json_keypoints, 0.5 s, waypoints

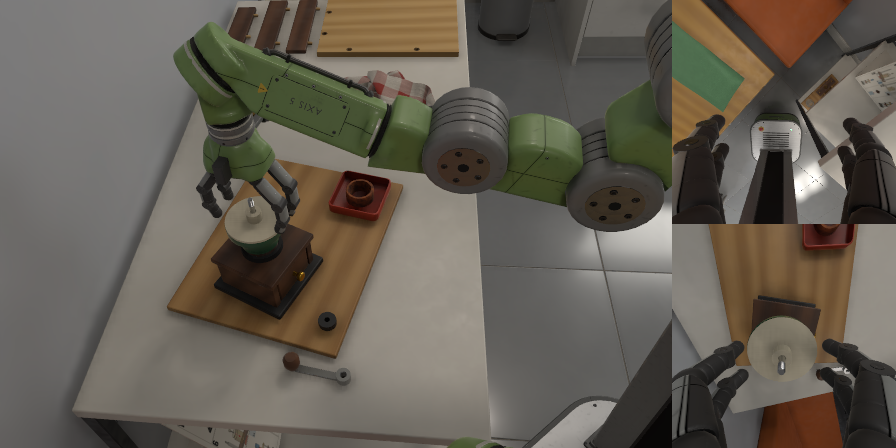R 424 -589 182, 0 0 -100, -54 84 0, 87, tips 19 -52 147, 18 51 147, -18 51 147, -18 -52 147. L 512 -57 146, 0 0 -100, 0 -100 0, 126, tips 18 74 147, 18 -74 147, -18 -74 147, -18 74 147. Base. Camera 644 -6 832, -35 -56 -76, -80 59 -7
{"right": {"points": [424.0, -588.4, 302.3, 452.9, -633.8, 182.4, 395.2, -543.7, 182.2], "thumb": [18.8, -52.0, 147.0], "index": [18.4, 51.1, 147.1], "middle": [-18.4, 51.3, 146.9], "ring": [-18.4, -51.7, 147.1]}, "left": {"points": [512.3, -57.2, 266.5, 512.4, -130.3, 146.5, 512.1, 15.8, 146.5], "thumb": [18.4, 74.0, 146.6], "index": [18.4, -74.1, 146.5], "middle": [-18.4, -74.1, 146.5], "ring": [-18.4, 74.1, 146.5]}, "base": [0.0, 0.0, 0.000]}

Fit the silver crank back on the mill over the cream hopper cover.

{"right": {"points": [461.9, -501.5, 299.4, 484.0, -533.7, 179.5, 440.1, -470.3, 179.2], "thumb": [18.8, -38.3, 147.0], "index": [18.4, 32.5, 147.1], "middle": [-18.4, 32.5, 146.9], "ring": [-18.4, -33.2, 147.1]}, "left": {"points": [512.3, -56.6, 266.5, 512.5, -129.8, 146.5, 512.2, 16.3, 146.4]}}
